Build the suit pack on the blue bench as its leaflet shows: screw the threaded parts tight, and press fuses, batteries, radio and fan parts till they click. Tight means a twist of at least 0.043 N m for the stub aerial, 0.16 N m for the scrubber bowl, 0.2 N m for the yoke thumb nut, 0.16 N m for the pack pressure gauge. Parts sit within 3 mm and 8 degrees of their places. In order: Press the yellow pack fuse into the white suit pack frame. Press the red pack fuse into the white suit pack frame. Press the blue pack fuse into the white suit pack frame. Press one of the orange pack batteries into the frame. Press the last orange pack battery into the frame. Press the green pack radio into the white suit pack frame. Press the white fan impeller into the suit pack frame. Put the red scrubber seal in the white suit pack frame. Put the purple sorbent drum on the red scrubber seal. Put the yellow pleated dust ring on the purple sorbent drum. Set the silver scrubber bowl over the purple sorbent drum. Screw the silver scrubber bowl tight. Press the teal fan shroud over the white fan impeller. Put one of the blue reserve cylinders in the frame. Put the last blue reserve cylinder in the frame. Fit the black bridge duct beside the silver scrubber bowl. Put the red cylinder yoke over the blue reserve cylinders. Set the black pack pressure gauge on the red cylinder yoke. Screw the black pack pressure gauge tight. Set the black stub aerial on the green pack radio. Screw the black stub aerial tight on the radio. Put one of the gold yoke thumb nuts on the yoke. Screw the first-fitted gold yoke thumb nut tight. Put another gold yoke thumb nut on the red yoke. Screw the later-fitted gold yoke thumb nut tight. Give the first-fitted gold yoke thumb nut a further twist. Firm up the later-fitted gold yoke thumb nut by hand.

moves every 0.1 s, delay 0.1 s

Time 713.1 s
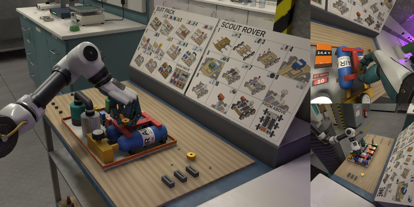C524 R477614469499600501596501473016t514530624i524562625m505561625r490542557l478542551e407589414

R499498501499548500500
R499498500499530500500
R499497500499512500500
hold
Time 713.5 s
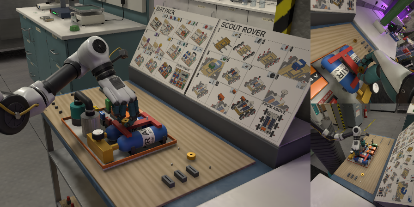C524 R477614469500600501575500434016t513530624i524562625m505561625r490542556l478542551e409584424

hold
R499498500500499500500t503514496i498493498m500492497
R499498500500498500500t501505499i499498499m500497499
Rt500499500i500501500m500501500
R499498500500495500500t500497500i500503500m500503500
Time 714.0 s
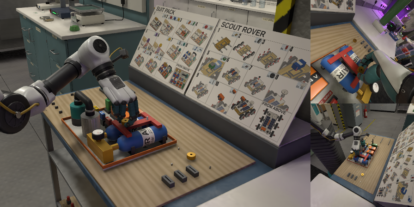C524 R477614469500600500575500434017t513530624i524562625m505561625r490542556l478542551e409584424

R499498500500478500500t500495500i500505500m500505500
R499498500500460500500t501495500i500506500m501507500r500500503l501499504
R498499499500451500500t501498500i500504500r500499504l500499503
R498498498500449500500t501500500r500498507l501498506
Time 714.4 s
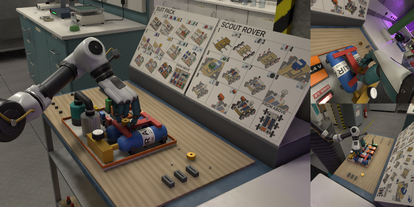C524 R478614469499600500592501460027t513525624i524567625m505567625r490542557l478541552e407587418

R499498499500450499500l500500503
R499499500501449499500t501500500r500499505l500500503
R498499500501449500500r500500502l500500502
R498499500500449501500r500500502
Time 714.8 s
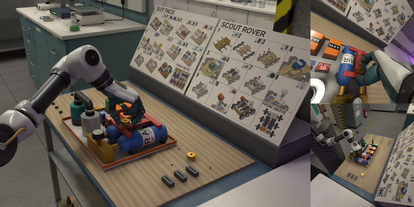C524 R478614469500600500594500533030t514524624i524569625m506570626r490540564l478540557e410592400

R499498500500449501500m500499500
R499498500501449501500l501500501
R498499500501450501500
R498499500500450501500
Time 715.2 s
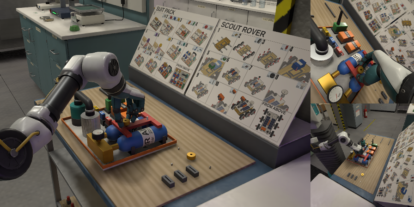C524 R478614469500600499546501589030t515524624i524569625m506569626r490540566l478540559e426587383

R499498500500449501500l500499501
R500498500500449501500
R500498500500449501500
R499498501500449502500
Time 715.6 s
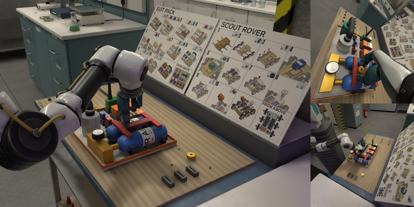C524 R478614469501600499465501594030t515524624i524569625m506569625r490540566l478539560e441576388

R498498501500449502500
R498497500500453501500
R498497500500469501500
hold
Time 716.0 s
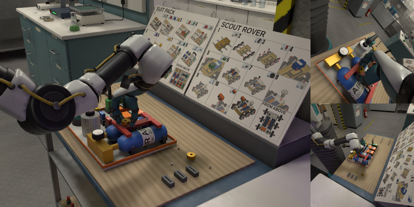C524 R478614469500600500416500554030t515524624i524569625m506569625r490540566l478539560e443571404

R498498498499498500500
hold
Rt500504501i500496501m500495500
R498498500500501500500
